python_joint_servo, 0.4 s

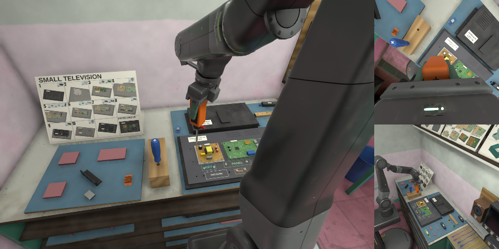R joints -11 16 99 7 56 -35, 470 40 262, 15 13 -98, 68 -73 0, 42. Torso joints 474. Base. Camera -10 163 637, 74 -14 -66, -18 -98 0
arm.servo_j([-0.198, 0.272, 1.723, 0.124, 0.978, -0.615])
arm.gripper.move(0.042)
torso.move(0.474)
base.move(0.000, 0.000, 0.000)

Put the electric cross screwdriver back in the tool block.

arm.servo_j([-0.354, 0.377, 1.580, 0.178, 1.060, -0.951])
arm.gripper.move(0.032)
